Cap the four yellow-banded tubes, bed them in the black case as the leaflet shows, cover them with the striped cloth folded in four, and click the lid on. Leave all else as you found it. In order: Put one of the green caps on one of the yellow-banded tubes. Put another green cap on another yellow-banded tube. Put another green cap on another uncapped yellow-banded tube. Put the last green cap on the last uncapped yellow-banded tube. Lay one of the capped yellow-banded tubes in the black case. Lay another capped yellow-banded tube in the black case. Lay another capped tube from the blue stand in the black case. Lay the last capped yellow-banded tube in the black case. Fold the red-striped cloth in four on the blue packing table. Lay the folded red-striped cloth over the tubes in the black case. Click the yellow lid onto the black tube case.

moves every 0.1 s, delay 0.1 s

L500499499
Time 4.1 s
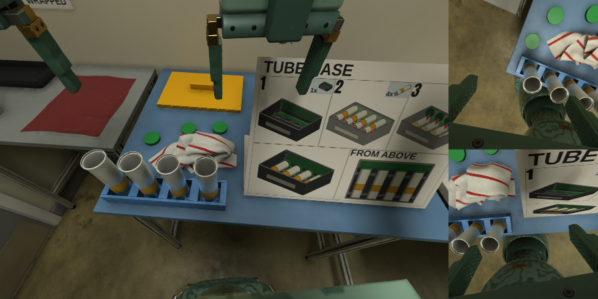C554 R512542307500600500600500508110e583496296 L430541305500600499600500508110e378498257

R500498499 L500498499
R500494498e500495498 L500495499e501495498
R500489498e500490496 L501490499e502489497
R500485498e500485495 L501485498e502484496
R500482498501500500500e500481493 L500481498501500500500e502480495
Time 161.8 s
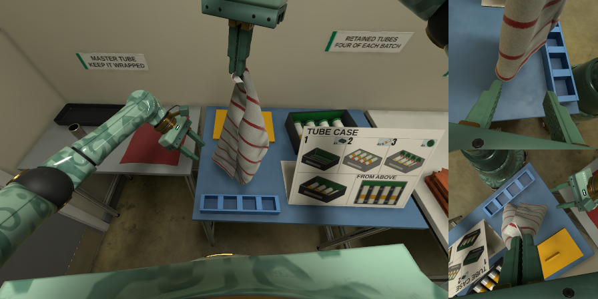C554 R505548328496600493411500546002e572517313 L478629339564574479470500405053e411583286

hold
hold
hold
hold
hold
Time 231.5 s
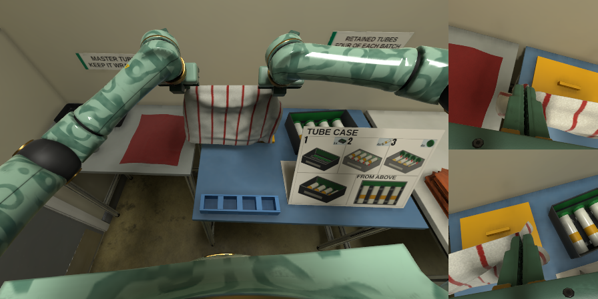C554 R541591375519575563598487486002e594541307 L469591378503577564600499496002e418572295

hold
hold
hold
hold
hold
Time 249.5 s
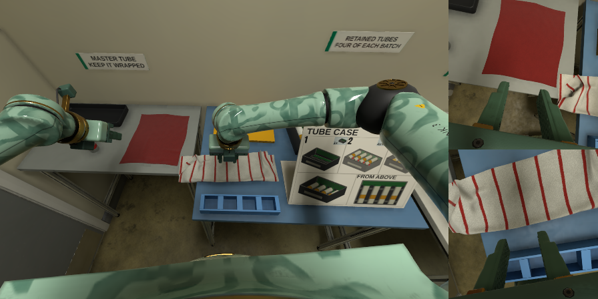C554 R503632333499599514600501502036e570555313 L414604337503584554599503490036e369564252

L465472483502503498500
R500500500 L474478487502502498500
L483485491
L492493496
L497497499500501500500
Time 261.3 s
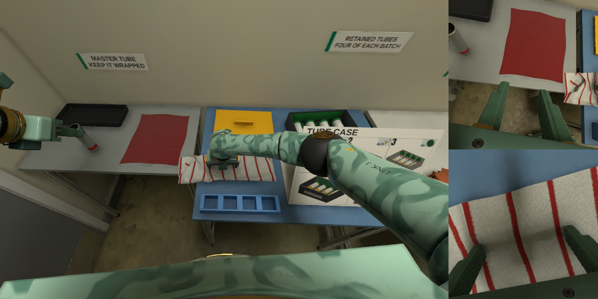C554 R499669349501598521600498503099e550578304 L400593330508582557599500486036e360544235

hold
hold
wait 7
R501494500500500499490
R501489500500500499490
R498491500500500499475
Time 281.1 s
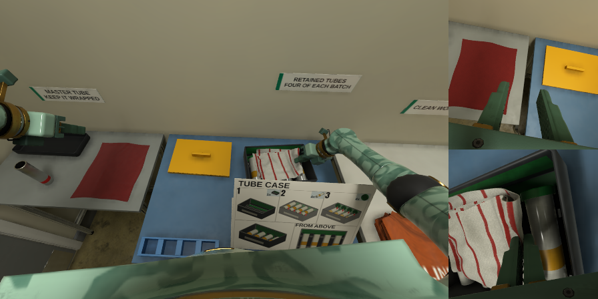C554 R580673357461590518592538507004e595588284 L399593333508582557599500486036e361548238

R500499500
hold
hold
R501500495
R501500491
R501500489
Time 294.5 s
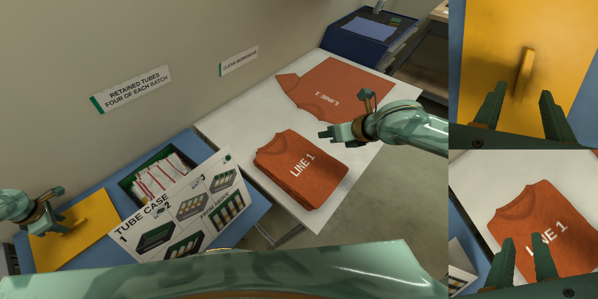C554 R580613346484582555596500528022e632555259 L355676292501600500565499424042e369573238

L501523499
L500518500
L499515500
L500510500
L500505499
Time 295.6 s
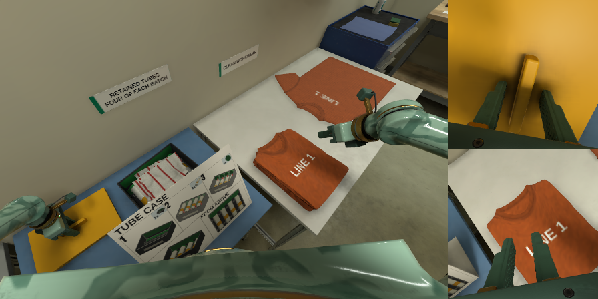C554 R580613346484582555596500528022e632555259 L355687292500600500564500423042e377583243

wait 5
L501499500
hold
hold
hold
L500500500500500500460
L500500500500500500460
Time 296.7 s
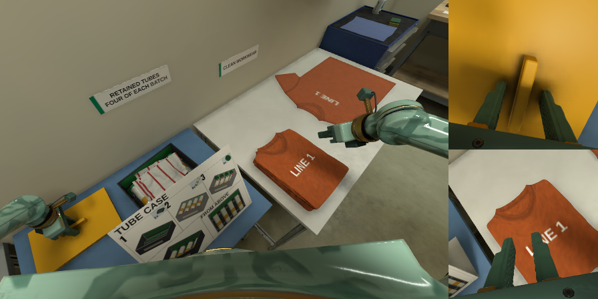C554 R580613346484582555596500528022e632555259 L356686292500600500564500423042e376582243

L500500500500500500460
L500500499500500500486
hold
hold
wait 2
L500493500
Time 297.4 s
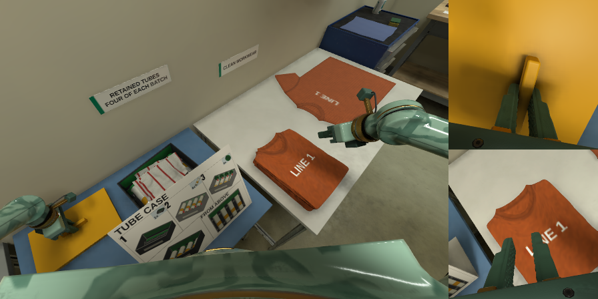C554 R580613346484582555596500528022e632555259 L356687292500600500564500423014e376582243

L500482500
L503469503
L510459508
L519456514500499499500
L527457520499498498500
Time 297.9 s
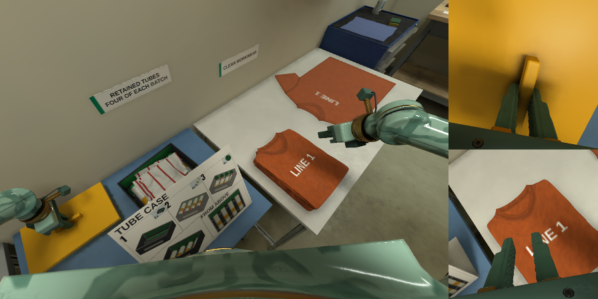C554 R580613346484582555596500528022e632555259 L358676293499600500564500424014e370574239

L533459524
L536461526499499499500
L539466528499498498500
L542472530499498498500
L545480532499498498500
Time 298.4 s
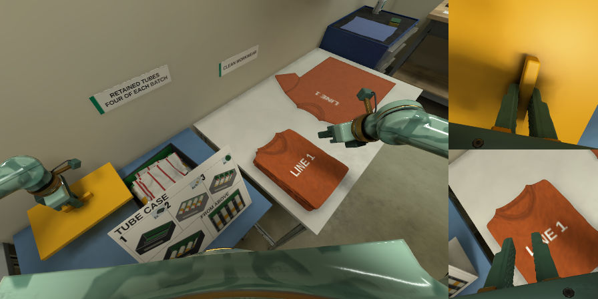C554 R580613346484582555596500528022e632555259 L376654306502600498567497426014e367567242

L547487533499498498500
L547493534498497498500
L547497534498497498500
L548498534499498498500
L548499533500498499500
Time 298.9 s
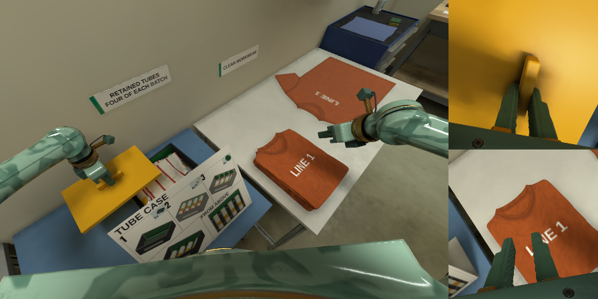C554 R580613346484582555596500528022e632555259 L401650324505600495571493430014e377576258

L547499532499498499500
L546499532499498498500
L541498528499498498500
L532498522500498499500
L520498513
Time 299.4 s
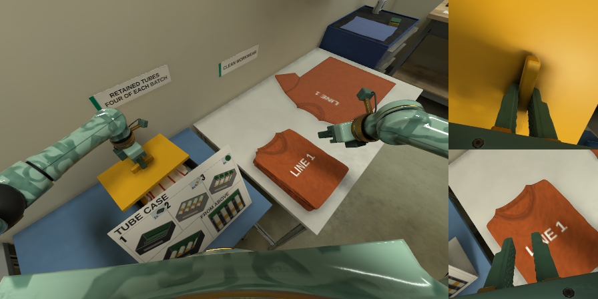C554 R580613346484582555596500528022e632555259 L424650340507599493573489433014e394581276

L508499505
hold
hold
hold
L498510500499500499500
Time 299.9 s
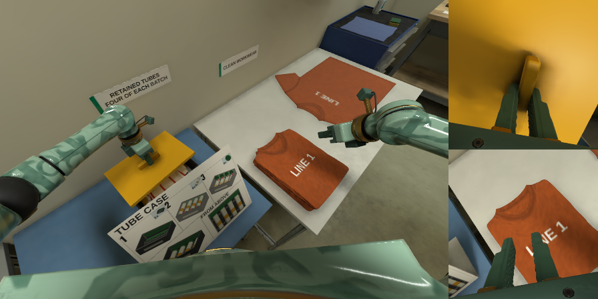C554 R580613346484582555596500528022e632555259 L427650342508599493573490433014e398581280

L497521500498500498500
L497527500498500498500
L497526500499499499500
L499521500
L500514500
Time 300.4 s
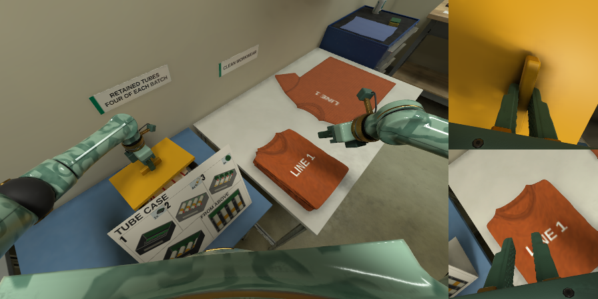C554 R580613346484582555596500528022e632555259 L426661342510599490574486434014e404584281

L504507502
L507503502
L509501501
L508500499
L509498497501500500500
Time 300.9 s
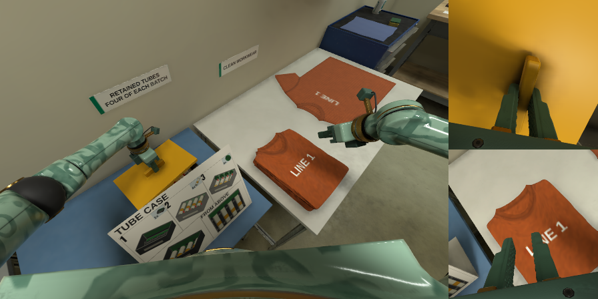C554 R580613346484582555596500528022e632555259 L428665343509599490574487434014e408585282

L510499495502501500500
L509502496503501501500
L506504498504500503500
L505506499505499504500
L505507499506500504500
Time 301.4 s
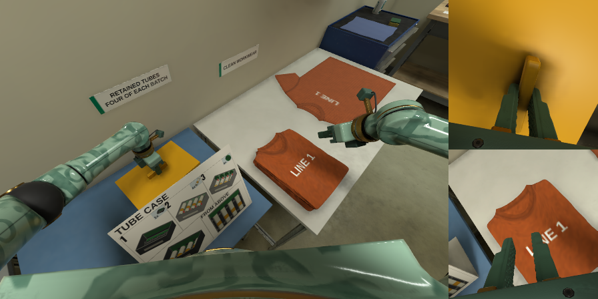C554 R580613346484582555596500528022e632555259 L431666341504600495574494433014e407587280

L504508499505500502500
L504508499503500500500
L503507499
L503511499
L503514499
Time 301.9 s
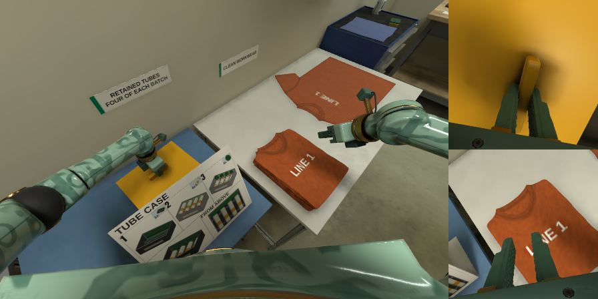C554 R580613346484582555596500528022e632555260 L431669342499600500574501433014e406588279

L503516499
hold
hold
hold
L502507499
L501501499
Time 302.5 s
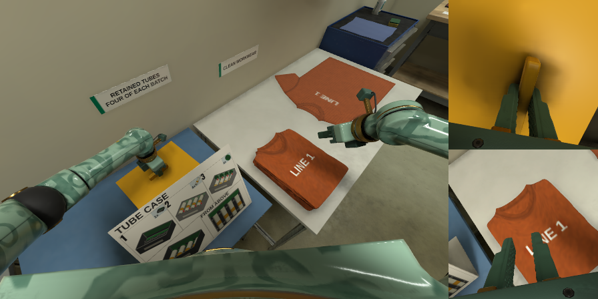C554 R580613346484582555596500528022e631555260 L431669342500600501574501433014e407589279

L501499500
L501498500
hold
hold
L501499500
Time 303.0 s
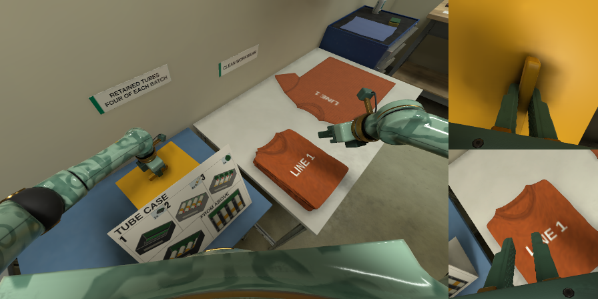C554 R580613346484582555596500528022e632555259 L431669341500600501574500433014e406589278

L501500500
hold
hold
hold
L500499500500500500500
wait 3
L500500500500500500533
hold
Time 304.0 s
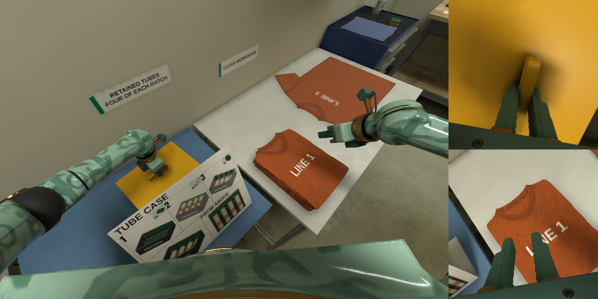C554 R580613346484582555596500528022e632555259 L431669341500600501574500433014e406589278

hold
hold
hold
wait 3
L500497499
L500489499
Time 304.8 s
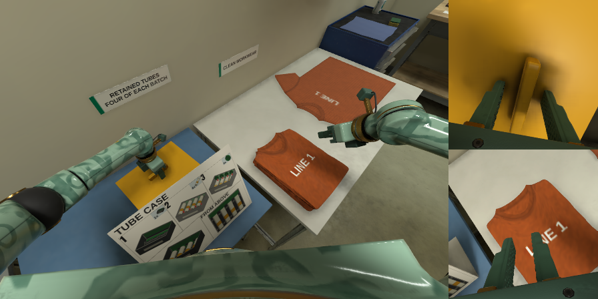C554 R580613346484582555596500528022e632555259 L431669341500600501574500433047e406589278

L501478500
L500466500
L500457500
L499453500
L500453500
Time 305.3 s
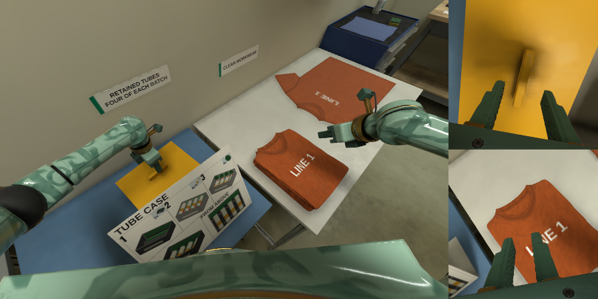C554 R580613346484582555596500528022e632555259 L431654341500600501574501433047e400585277

L500454500
L500459500
L500468500
L500479500
hold
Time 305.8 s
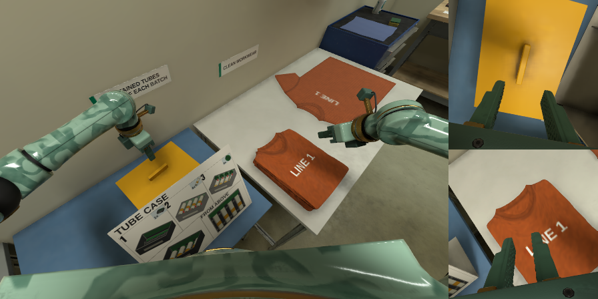C554 R580613346484582555596500528022e632555259 L431633341500600501574501433047e393577279

L500497500
hold
hold
hold
hold
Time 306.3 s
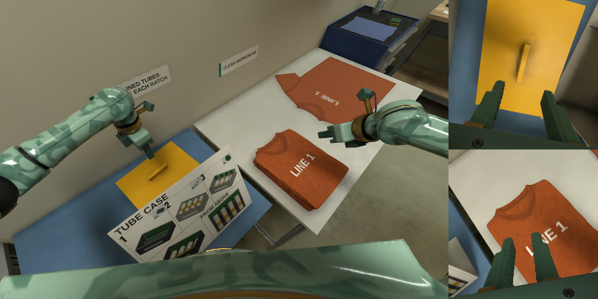C554 R580613346484582555596500528022e632555259 L431632341500600500574500433047e393576280

hold
hold
hold
hold
hold
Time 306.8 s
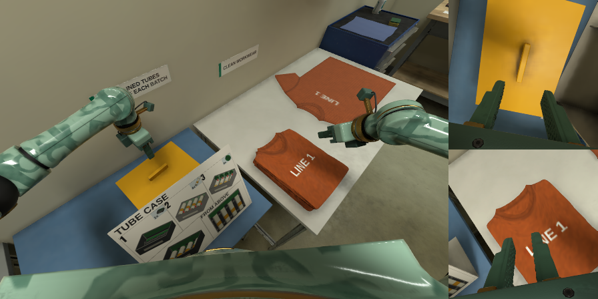C554 R580613346484582555596500528022e632555259 L431632341500600500574500433047e393576280

done
